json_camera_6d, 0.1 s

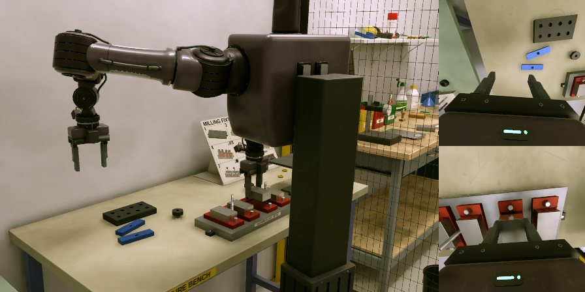R 125 164 1647, -1 97 25, 69 -17 71, 50. L -390 57 1353, -1 97 25, 83 -13 55, 72. Base. Camera 1500, 1 -97 -25
{"right": {"position": [0.125, 0.164, 1.647], "rotation": [-0.726, -0.182, 0.664, 0.688, -0.172, 0.705], "gripper": 0.050}, "left": {"position": [-0.390, 0.057, 1.353], "rotation": [-0.560, -0.211, 0.801, 0.828, -0.130, 0.545], "gripper": 0.072}, "base": [0.000, 0.000, 0.000]}

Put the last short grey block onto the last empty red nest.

{"right": {"position": [0.126, 0.169, 1.648], "rotation": [-0.726, -0.180, 0.664, 0.688, -0.172, 0.705], "gripper": 0.040}, "left": {"position": [-0.390, 0.057, 1.353], "rotation": [-0.560, -0.211, 0.801, 0.828, -0.131, 0.545], "gripper": 0.072}, "base": [0.000, 0.000, 0.000]}
